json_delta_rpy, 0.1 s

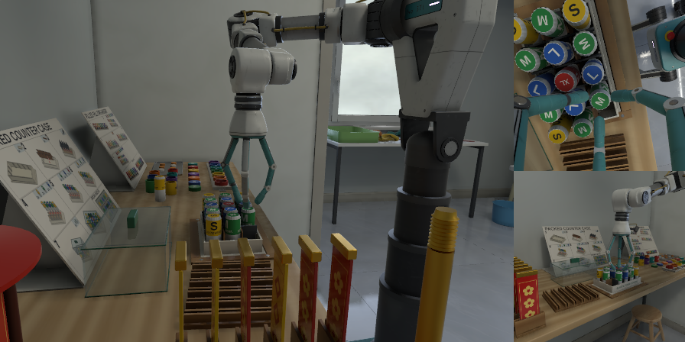R 434 -42 104, -1 2 -100, -66 75 2, 34, tips 0 -23 199, 20 12 199, -21 12 199. Base. Camera 619 742 349, -25 -95 -21, -97 25 2

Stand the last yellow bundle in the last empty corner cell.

{"arm": {"position": {"x": 9.5, "y": -17.5, "z": 4.3}, "grip": 0.21, "thumb": {"thumb_x": 0.0, "thumb_y": -2.0, "thumb_z": 1.0}}}
